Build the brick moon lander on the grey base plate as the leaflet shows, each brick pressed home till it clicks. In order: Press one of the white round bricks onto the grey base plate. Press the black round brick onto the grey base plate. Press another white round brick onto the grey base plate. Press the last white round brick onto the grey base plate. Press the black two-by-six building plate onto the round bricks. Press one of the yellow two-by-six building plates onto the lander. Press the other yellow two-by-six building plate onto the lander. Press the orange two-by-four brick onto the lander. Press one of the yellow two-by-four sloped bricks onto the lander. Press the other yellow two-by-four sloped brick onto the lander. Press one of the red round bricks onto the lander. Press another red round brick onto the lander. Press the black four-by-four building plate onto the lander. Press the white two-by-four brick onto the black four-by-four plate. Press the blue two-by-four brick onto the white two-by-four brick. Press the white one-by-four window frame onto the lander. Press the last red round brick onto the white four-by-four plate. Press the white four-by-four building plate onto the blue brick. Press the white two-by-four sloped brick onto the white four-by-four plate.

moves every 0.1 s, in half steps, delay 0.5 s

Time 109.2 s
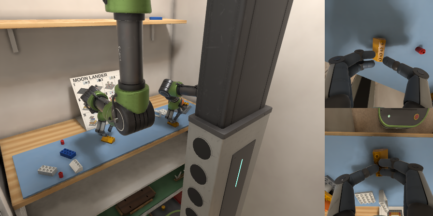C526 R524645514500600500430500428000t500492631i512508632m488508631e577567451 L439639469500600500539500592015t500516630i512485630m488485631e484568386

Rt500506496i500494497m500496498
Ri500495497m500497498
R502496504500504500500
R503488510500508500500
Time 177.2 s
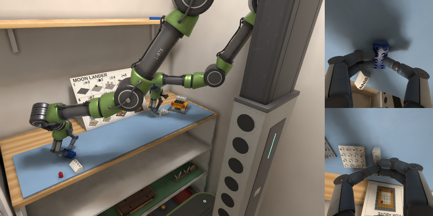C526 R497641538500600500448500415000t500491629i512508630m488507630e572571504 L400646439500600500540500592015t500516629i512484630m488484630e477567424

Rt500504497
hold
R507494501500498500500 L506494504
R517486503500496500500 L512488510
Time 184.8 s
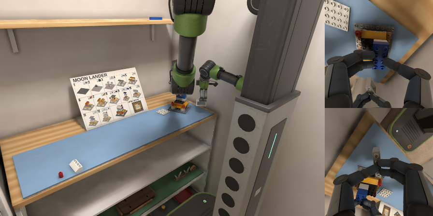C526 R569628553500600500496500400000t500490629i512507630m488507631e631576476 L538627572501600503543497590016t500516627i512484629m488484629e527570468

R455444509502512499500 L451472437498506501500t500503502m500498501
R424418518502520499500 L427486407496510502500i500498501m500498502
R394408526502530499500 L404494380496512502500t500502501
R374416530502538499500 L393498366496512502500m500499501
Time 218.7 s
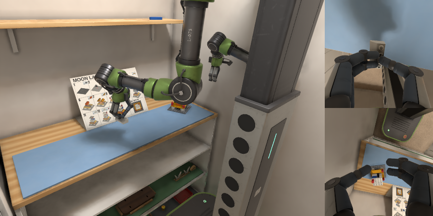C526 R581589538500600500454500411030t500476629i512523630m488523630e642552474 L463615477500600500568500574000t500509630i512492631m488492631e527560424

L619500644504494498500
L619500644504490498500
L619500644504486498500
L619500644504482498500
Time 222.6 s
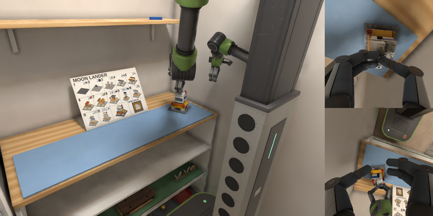C526 R581589538500600500454500411030t500476629i512523630m488523630e642552474 L536619566502600504542495591000t500509630i512492631m488492631e526552462

L496530484
L496536482496502500500
L494538479494502501500
L494544474
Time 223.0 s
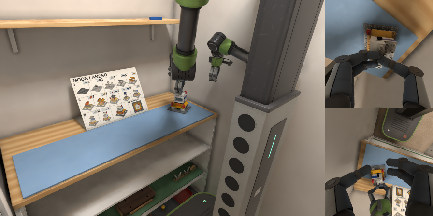C526 R581589538500600500454500411030t500476629i512523630m488523630e642552474 L536620566502600505542495591000t500509629i512492631m488492630e526552462

L493548472
L494548474493500499500
hold
hold
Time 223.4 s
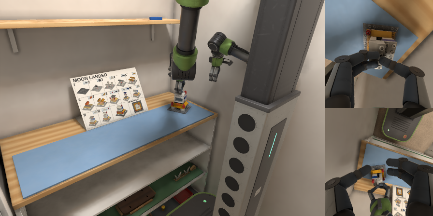C526 R581589538500600500454500411030t500476629i512523630m488523630e642552474 L536620566502600505542495591000t500510628i512493629m488493629e526552462

hold
L497522486496500502500t500494499m500503499
L500502496500500500500t500498500i500501500m500501500
L501498497t500501500i500499500m500499500
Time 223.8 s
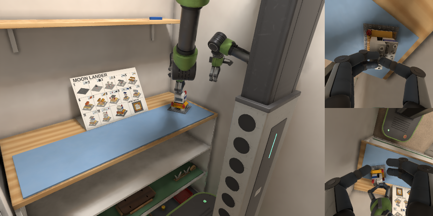C526 R581589537499600500454500411030t500476629i512523630m488523630e642552474 L535621566502600505542495591000t500510627i512493629m488492629e526552462

L499494498t500502500i500498500m500498500
L499484498t500504500i500496500m500496500
L500470496t500501500i500499500m500499500
L501458484t500505501i500494501m500494501
L500454464t500514502i500485501m500486501
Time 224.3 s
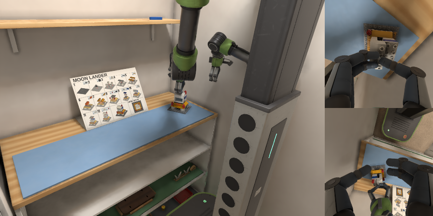C526 R581590538500600500454500411030t500476629i512523630m488523630e642552474 L535621566502600505542495591000t500510627i512493629m488493629e526553462

L497466428498500501500t500522506i500480503m500480503
L494480394496500502500t500522510i500478508m500478508
L492494363495500503500i500485507
L492498350495500503500i500490506m500490506
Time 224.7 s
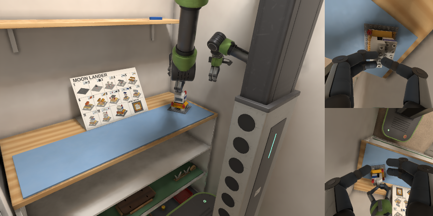C526 R581589538500600500454500411030t500476629i512523630m488523630e642552474 L535617565503600505542495591006t500513627i512490629m488490629e526553461

L492498354495500503500i500495502
L493498369495500503500t500501500
L495500404m500499500
L498500438
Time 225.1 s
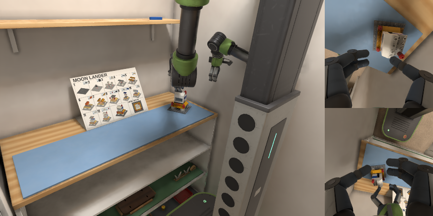C526 R581589538500600500454500411030t500476629i512523630m488523630e642552474 L535613551502600503542496591053t500537636i512467636m488467636e525557447

hold
L501500488
hold
hold
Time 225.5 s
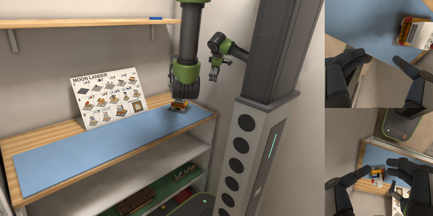C526 R581589538500600500454500411030t500476629i512523630m488523630e642552474 L533613529500600501542499591060t500539638i512462638m488463639e525560427

hold
hold
L499500498
hold
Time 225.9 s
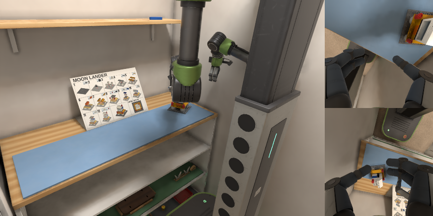C526 R581589538500600500454500411030t500476629i512523630m488523630e642552474 L533613526500600501542499591060t500539638i512462638m488462639e525560423

hold
hold
hold
hold
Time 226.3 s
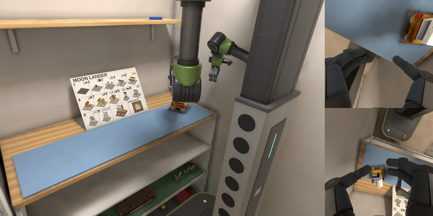C526 R581589538500600500454500411030t500476629i512523630m488523630e642552474 L533613526500600500542499591060t500539638i512462638m488462639e525560423

hold
hold
hold
hold
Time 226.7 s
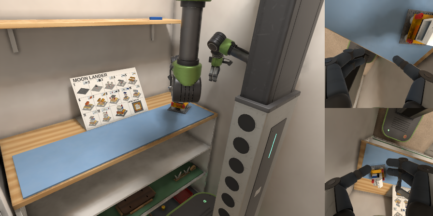C526 R581589538500600500454500411030t500476629i512523630m488523630e642552474 L533613526500600500542500591060t500539638i512462638m488462639e525560423

done
